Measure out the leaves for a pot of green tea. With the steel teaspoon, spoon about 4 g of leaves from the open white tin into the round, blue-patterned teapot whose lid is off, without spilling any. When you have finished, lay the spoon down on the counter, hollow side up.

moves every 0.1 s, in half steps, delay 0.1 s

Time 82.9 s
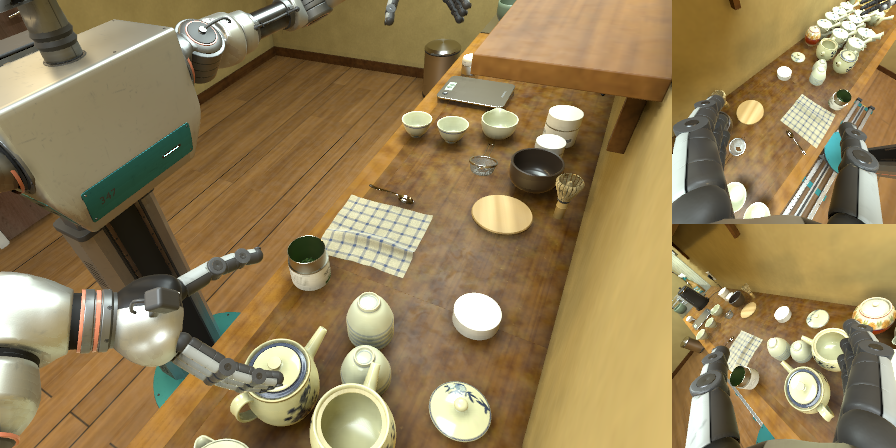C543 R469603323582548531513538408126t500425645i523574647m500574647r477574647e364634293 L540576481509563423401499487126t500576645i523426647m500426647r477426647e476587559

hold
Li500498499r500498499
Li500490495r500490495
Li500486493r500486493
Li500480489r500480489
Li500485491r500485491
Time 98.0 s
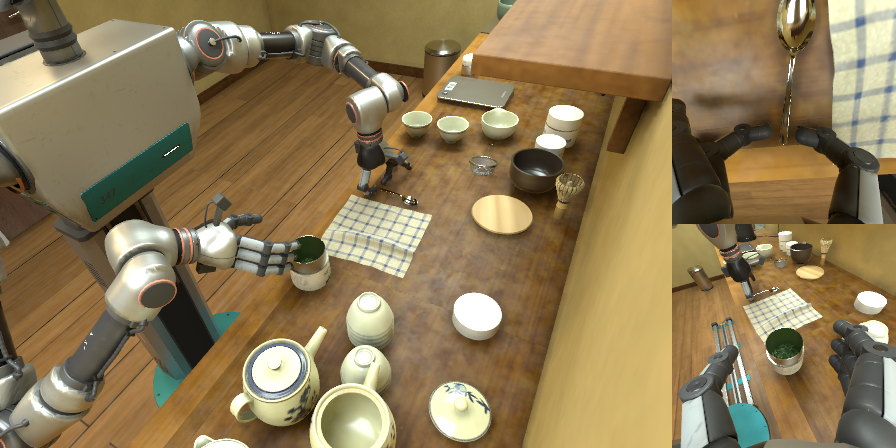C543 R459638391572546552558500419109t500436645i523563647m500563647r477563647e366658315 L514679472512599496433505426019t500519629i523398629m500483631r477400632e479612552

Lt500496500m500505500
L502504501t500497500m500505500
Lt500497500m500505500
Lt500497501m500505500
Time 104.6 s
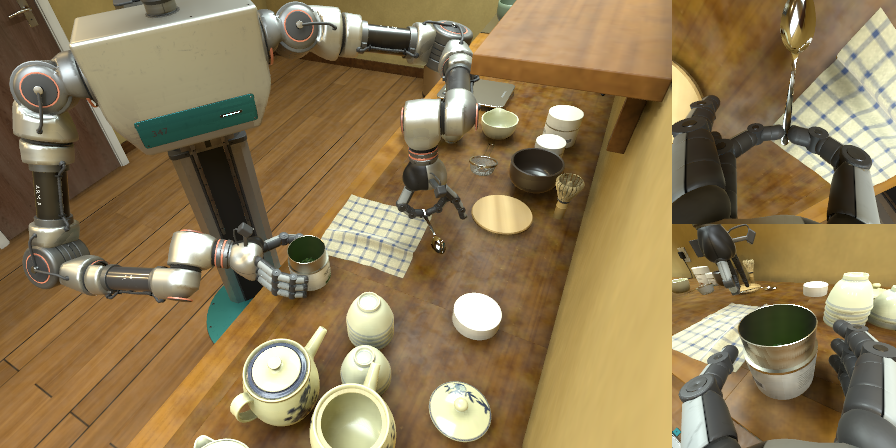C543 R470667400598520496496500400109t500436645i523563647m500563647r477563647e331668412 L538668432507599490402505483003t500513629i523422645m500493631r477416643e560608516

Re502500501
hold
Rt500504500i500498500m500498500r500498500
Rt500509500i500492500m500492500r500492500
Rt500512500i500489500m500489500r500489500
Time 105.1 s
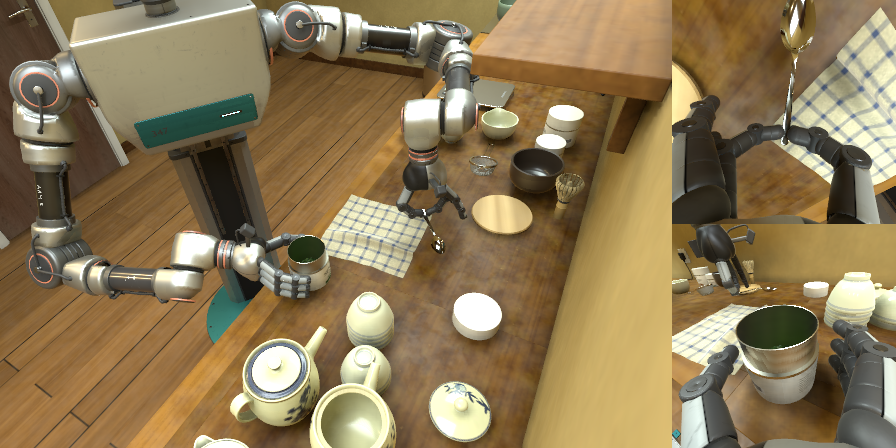C543 R470667400598520496496500400099t500441645i523558647m500558647r477558647e332668412 L538668432507599490402505483003t500513629i523422645m500493632r477416643e560608516

Ri500489500m500489500r500489500
Rt500506500i500489500m500489500r500489500
Rt500496500i500489500m500489500r500489500
Rt500492500i500489500m500489500r500489500
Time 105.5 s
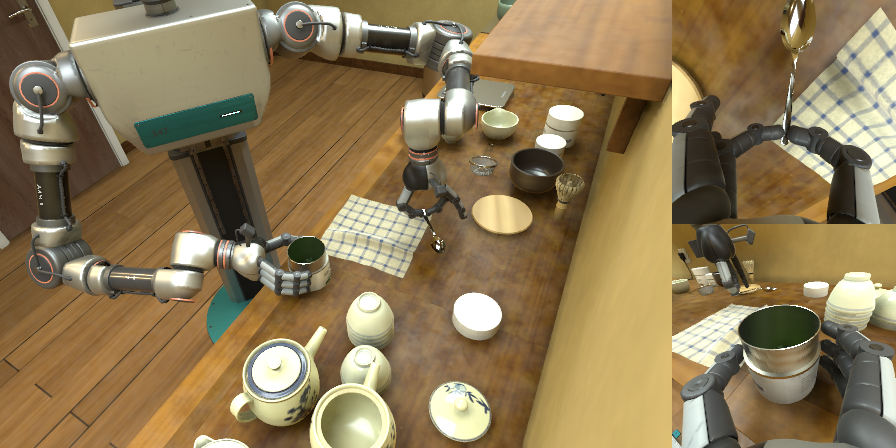C543 R470667400598520496496500400083t500446645i523546647m500547647r477546647e332668412 L538668432507599490402505483003t500513629i523422645m500493632r477416643e560608516

Rt500499500i500501500m500501500r500501500
Rt500508501i500501500m500501500r500501500
Rt500519500i500494499m500493499r500494499
Rt500519499r500491499
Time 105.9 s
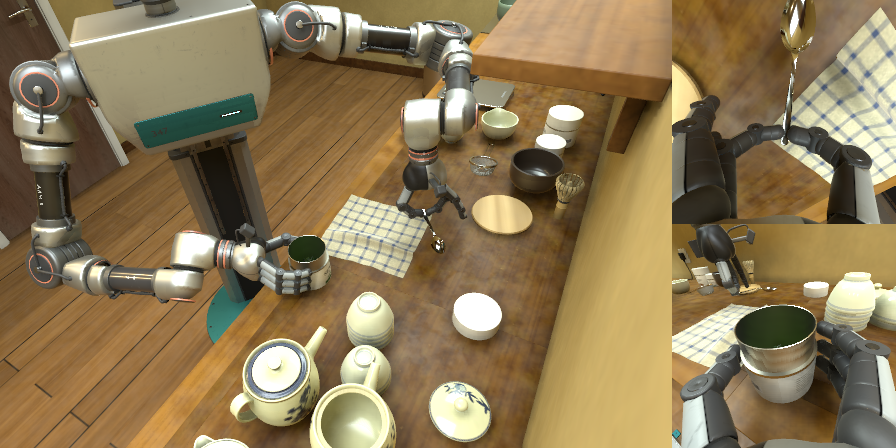C543 R470667400598520496496500400080t500446646i523542647m500545647r477544647e332668412 L538668432507599490402505483003t500513629i523422645m500493632r477416643e560608516

Ri500492499m500489499r500490499
R500498500498500499500t500516499m500488499r500489499
R500490500496500500500
R501482498494500499500
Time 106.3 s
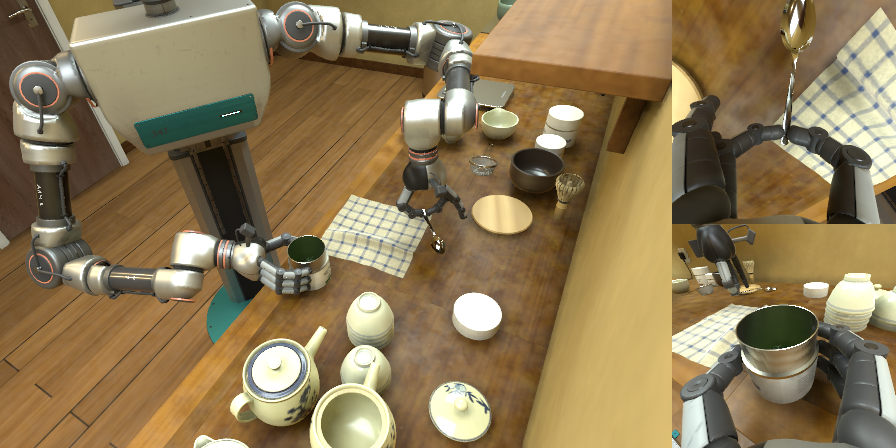C543 R470666400598519496496499400079t500447645i523540646m500544647r477543646e332668413 L538668432507599490402505483003t500513629i523422645m500493632r477416643e560608516

R499476497489500499500 Lt500496498m500506496
R500472496487500500500
R499476493482500500500
R500480491479500501500
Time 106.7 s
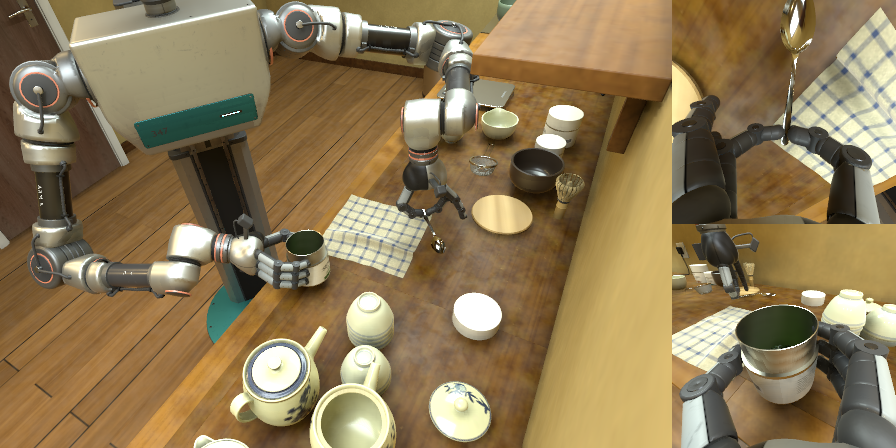C543 R470661399598519494496488401079t500447645i523540646m500544646r477543646e332668412 L538668432507599490402505483003t500513629i523422645m500493631r477416643e560608516

R500484487477500502500
R500484482472500502500 L497498501
R499484479470500501500 L482490504502502501500
R500486478469500500500 L463478506504504502500
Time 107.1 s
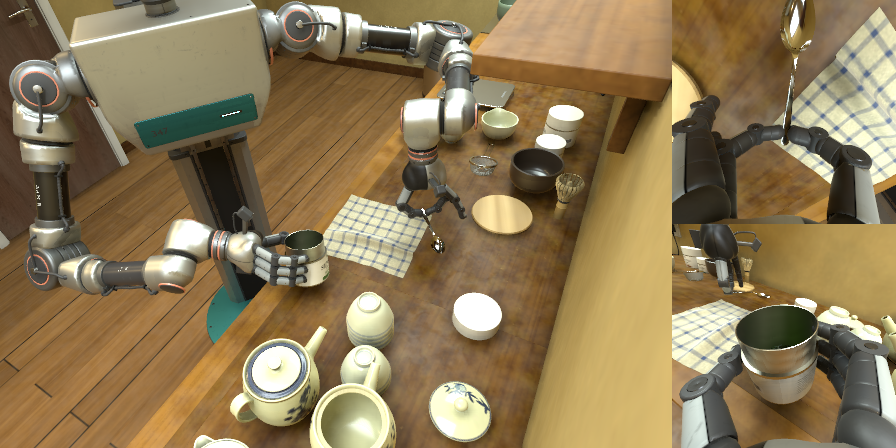C543 R470658396598518490496469405079t500447645i523540646m500544646r477543646e332666409 L536667432507599491401505484003t500513629i523422645m500493631r477416643e560608516

R500488478466500501500 L446466509505506503500
R499492479466500501500 L436460512510508503500
R500494482468500502500 L427456512510510503500
R500498482468500502500 L420454511511510505500
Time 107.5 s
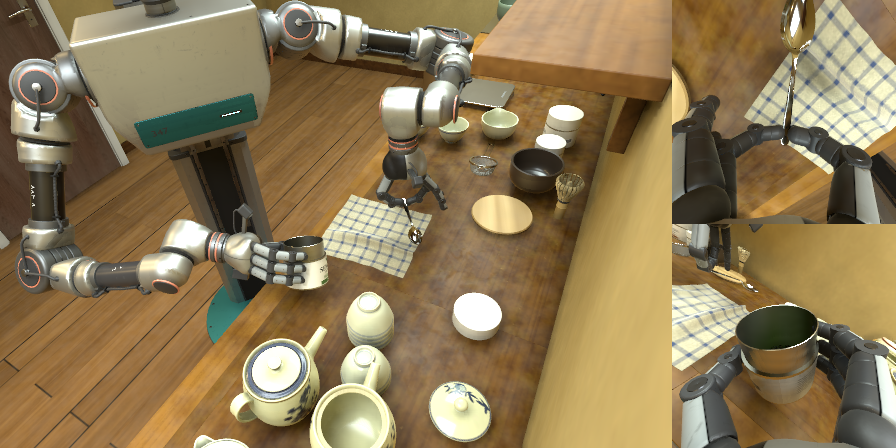C543 R471656391598516486497446416079t500447645i523540646m500544646r477543646e332663404 L523659435505600495401504490003t500513629i523422645m500493631r477416643e560612510

R500498482466500501500 L420458511511510505500e497522438
R500500482466500501500 L422464508511510505500e499504430
R499500484468500502500 L427472503509510504500e500494428
R498500486468500502500 L431478499509510504500e498490428
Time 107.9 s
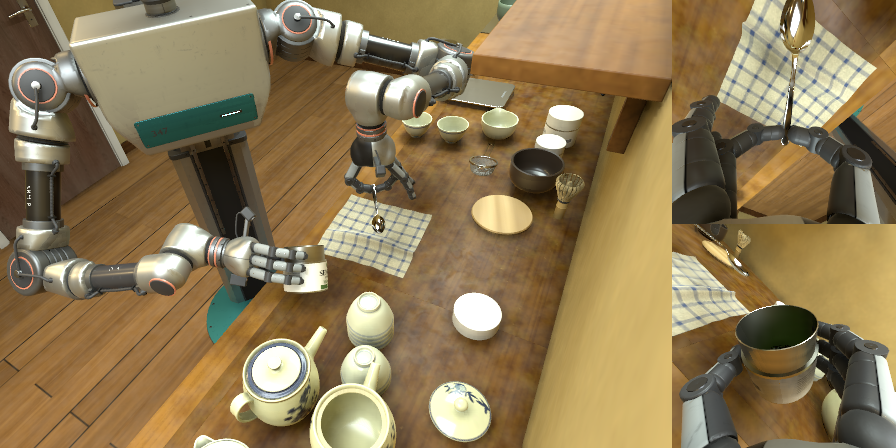C543 R471656387598512482497424435079t500447645i523540646m500544646r477543646e331661401 L504651437501600503400501499003t500513629i523422645m500493631r477416643e559614495

R500500491470500503500 L435484492508510506500e493490425
R501500494472500502500 L433486486508508506500e489488419
R501500498475500501500 L432488484508508506500e484486416
R498500499477500502500 L434490480508508506500e480478416
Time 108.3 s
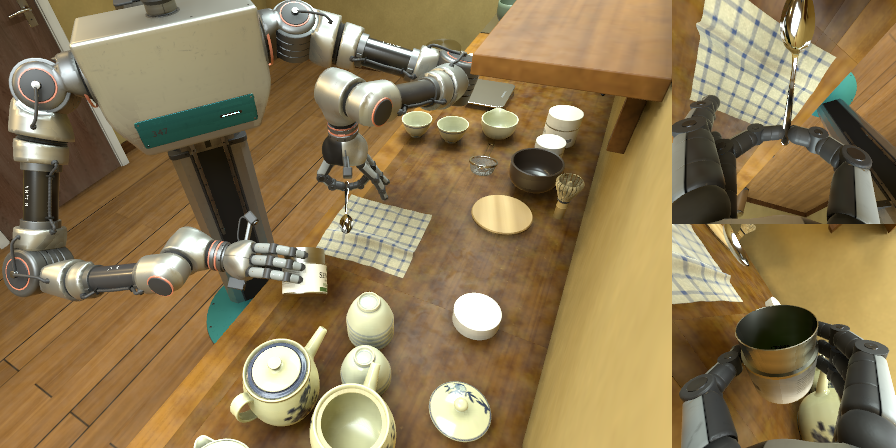C543 R471656385597510480498413450079t500447645i523540646m500544646r477543646e331660400 L491648435498600508400498504003t500513629i523422645m500493631r477416643e557611478

R498500499479500501500 L438492480508508506500e483472427
R500500500480500499500 L445492481506508505500e480468432
R500500500484500501500 L456494485504506504500e484470447
R500500500488500501500 L468496488503504504500e489474463
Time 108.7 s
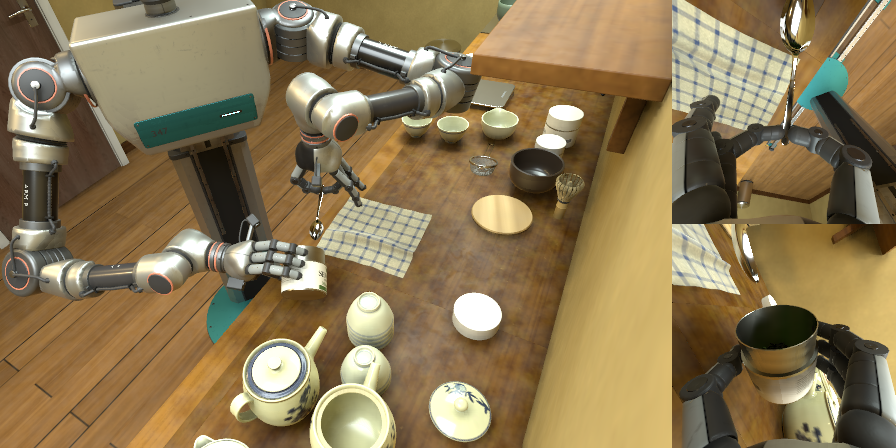C543 R470656385597507478499407464079t500447645i523540646m500544646r477543646e330660400 L478646431496599513401495510003t500513629i523422645m500493631r477416643e553605463

L483496494e492482480
hold
hold
hold
